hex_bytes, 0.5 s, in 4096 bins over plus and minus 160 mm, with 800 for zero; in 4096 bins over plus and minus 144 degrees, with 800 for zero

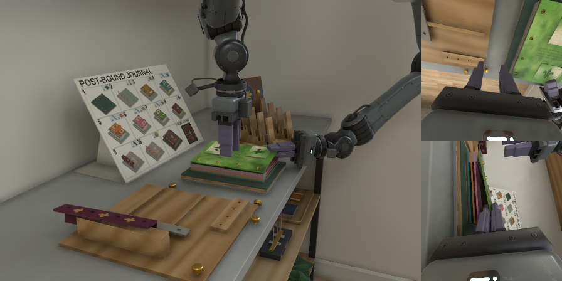R 168 338 998, -96 -2 -28, 4 -100 -7, 7. L 42 273 825, 0 100 0, 41 0 91, 36. Base. Camera 1220, 0 29 96, 100 1 0

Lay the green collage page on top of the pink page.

800800800800800800FFF8858CA89F8008008009E9800800800
